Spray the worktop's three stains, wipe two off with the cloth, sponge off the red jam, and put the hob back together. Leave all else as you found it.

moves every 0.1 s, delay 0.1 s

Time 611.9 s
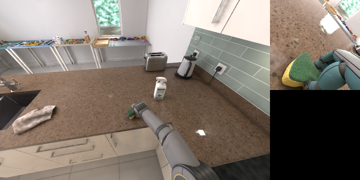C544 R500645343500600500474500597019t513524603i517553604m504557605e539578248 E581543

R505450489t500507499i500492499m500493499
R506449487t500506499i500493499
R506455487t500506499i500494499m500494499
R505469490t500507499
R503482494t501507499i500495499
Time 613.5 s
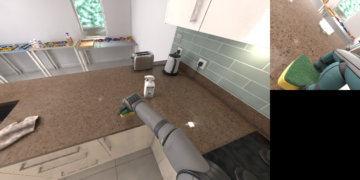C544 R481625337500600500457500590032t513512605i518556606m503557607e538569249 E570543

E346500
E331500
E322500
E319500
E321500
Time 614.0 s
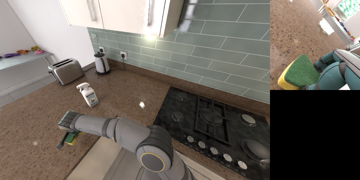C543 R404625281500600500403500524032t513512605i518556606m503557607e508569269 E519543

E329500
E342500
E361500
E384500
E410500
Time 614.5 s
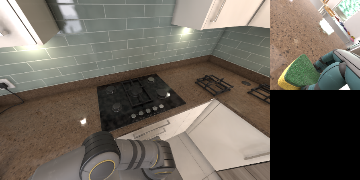C543 R394625196500600500414500448032t513512605i518556606m503557607e476569261 E475543

E440500
hold
hold
hold
hold
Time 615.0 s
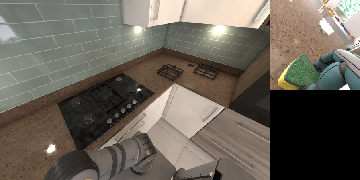C543 R410625163500600500436500423032t513512605i518556606m503557607e467569251 E456543

hold
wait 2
Rt500509499 B500499500
B499494500
B498485500
Ri500496499 B497476500
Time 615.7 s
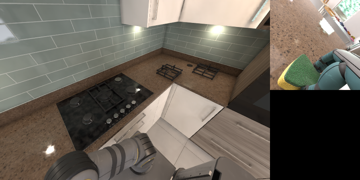C543 R410626163500600500436500423032t513511605i518556606m503556607e467569251 E455543

B496468500
B495461500
B493453499
B492447499
B492441499
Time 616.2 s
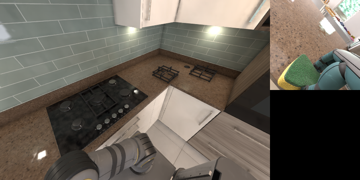C543 R411625163500600500436500423033t513511605i518556606m503557607e465568250 E455543

B492437500
B491432500
B490429500
B490427499
B490426499
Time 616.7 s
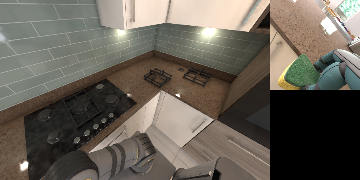C543 R410625163500600500436500423033t513511605i518556606m503557607e464569249 E455543

B490426499
B490427500
B491429500
B491432500
B491436499
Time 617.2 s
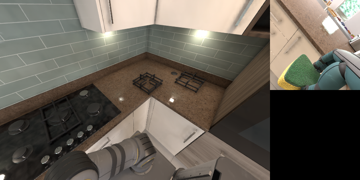C543 R410625163500600500436500423033t513511605i518556606m503557607e464569249 E455543

B492441499
B493446499
B494453500
B494460500
B496467500
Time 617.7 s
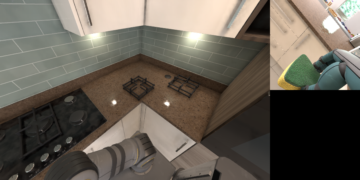C543 R410625163500600500436500423033t513511605i518556606m503557607e465569249 E455543

B497475500
B498484500
B499493500
hold
hold
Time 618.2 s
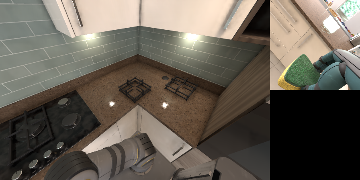C543 R410625163500600500436500423033t513511605i518556606m503557607e466569251 E455543

hold
hold
R501499518500504500500
R502499536500509500500
R503499556500515500500
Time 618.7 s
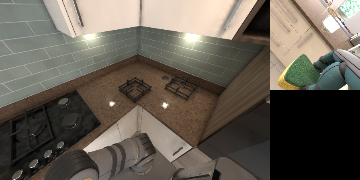C543 R410625166500600500434500425033t513511605i518556606m503557607e468566253 E455543

R504499569500518500500
R504499575500520500500
R504499579500521500500
R505499579500521500500
R504500580500521499500
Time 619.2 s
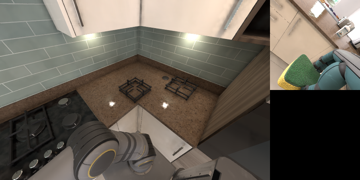C543 R411625190499600500419499442033t513511605i518556606m503557607e479555263 E455543

R505500580500521499500
R504500580501521499500
R505499580501521500500
R505499580501521500500
R505499580500522500500
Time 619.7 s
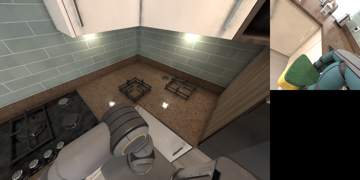C543 R413625220500600500406500466033t513511605i518556606m503557607e495548271 E455543

R505499580500522500500
R504499579500521500500
R504499579500521499500
R505499579501521499500
R505499580501521499500
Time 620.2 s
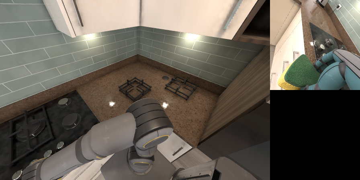C543 R414625250500600499400500494033t513511605i518556606m503557607e508547274 E455543

R505500580501521500500
R505500579500521500500
R504499579500521500500
R505499579500521500500
R505499579501521500500
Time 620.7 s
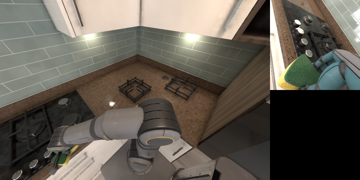C543 R415625279500600499402500521033t513511605i518556606m503557607e513547274 E455543

R505500579501521500500
R505500579501521500500
R505500580500521500500
R505499580500521500500
R505500580500522500500
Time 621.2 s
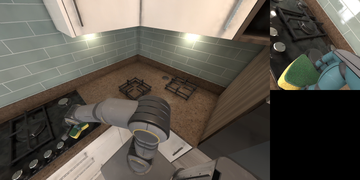C543 R417625309500600499412500547033t513511605i518556606m503557607e510547276 E455543

R505500580501522500500
R505500579501521500500
R505500579501521500500
R505500579501521500500
R505500580501521500500
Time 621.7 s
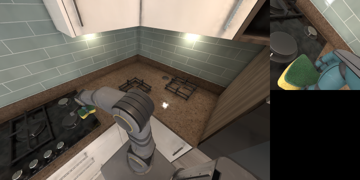C543 R418625342500600499430500572033t513511605i518556606m503557607e498548283 E455543

R505500580501521500500
R505499580501521500500
R504500579500521500500
R504500578500521500500
R504500577501521500500
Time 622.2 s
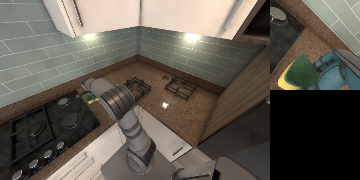C543 R420625369500600499450501587033t513511605i518556606m503557607e488552293 E455543

R504500569501519501500
R504500558501516501500
R503500539
hold
hold
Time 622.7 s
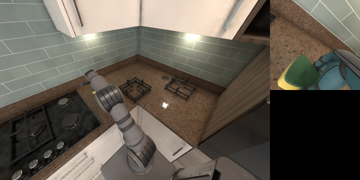C543 R421625392500600500470500595033t513511605i518556606m503557607e477562305 E455543

R500499503
hold
hold
R499511504
R498523507
R497534510
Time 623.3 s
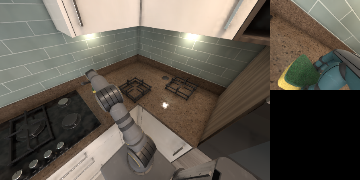C543 R421625393499600500471500596033t513511605i518556606m503557607e477564307 E455543

R496540511
R496540510
R496537508
R498532505
R499526503
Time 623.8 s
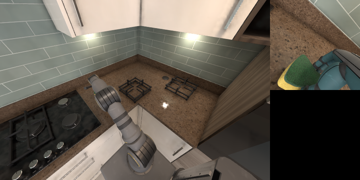C543 R419641397500600500471500596033t513511605i518556606m503557607e472571312 E455543

R500517502
R500510501
hold
hold
hold
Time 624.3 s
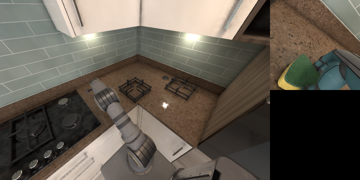C543 R419646398499600500471500596033t513511605i518556606m503557606e471572313 E455543

hold
hold
R501500500
R501501499
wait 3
Rt500509499m500496498
Rt500503500i500503500m500503500
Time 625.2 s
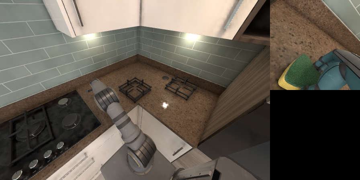C543 R419647397499600500471500596033t513511605i518556606m503557606e471572312 E455543

Rt500493501i500516501m500516501
Rt500486500i500524500m500519500
Rt500488499i500521498m500520498
Rt500491499m500515497
R500498500t500497499i500504498m500507498
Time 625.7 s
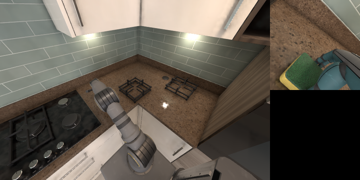C543 R419647397500600500471500596071t513497605i518581606m503580606e471572312 E455543

R501487500i500500499m500501500
R501475498i500499500
R503460494t500501500
R505451490
R506449488
